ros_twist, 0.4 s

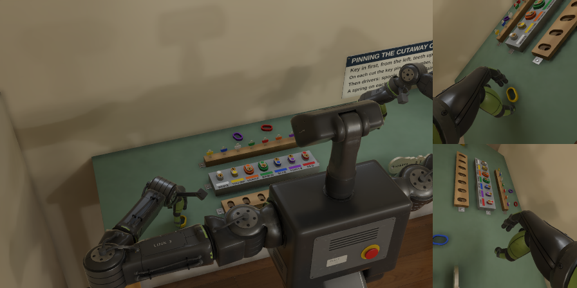R 447 -343 955, 0 0 -100, 58 81 0, 50, tips 15 14 124, 24 79 125, 6 79 125, -10 40 66, -22 39 59. L 363 312 838, -1 -1 -100, -93 37 1, 56, tips 15 -11 124, 24 -83 125, 6 -82 125, -10 -40 66, -22 -39 59. Base. Camera -745 488 1998, 75 -20 -63, -29 -96 -4

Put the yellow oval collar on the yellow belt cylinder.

right_twist: {linear: {x: 0.000, y: 0.000, z: 0.000}, angular: {x: 0.00, y: 0.00, z: 0.00}}
right_gripper: {position: 0.050}
right_thumb: {thumb_x: 0.000, thumb_y: 0.000, thumb_z: 0.000}
right_index: {index_x: 0.000, index_y: 0.000, index_z: 0.000}
right_middle: {middle_x: 0.000, middle_y: 0.000, middle_z: 0.000}
right_ring: {ring_x: 0.000, ring_y: 0.000, ring_z: 0.000}
right_little: {little_x: 0.000, little_y: 0.000, little_z: 0.000}
left_twist: {linear: {x: 0.003, y: -0.003, z: 0.001}, angular: {x: 0.00, y: 0.00, z: 0.00}}
left_gripper: {position: 0.056}
left_thumb: {thumb_x: 0.000, thumb_y: 0.000, thumb_z: 0.000}
left_index: {index_x: 0.000, index_y: 0.000, index_z: 0.000}
left_middle: {middle_x: 0.000, middle_y: 0.000, middle_z: 0.000}
left_ring: {ring_x: 0.000, ring_y: 0.000, ring_z: 0.000}
left_little: {little_x: 0.000, little_y: 0.000, little_z: 0.000}
cmd_vel: {linear: {x: 0.000, y: 0.000}, angular: {z: 0.000}}
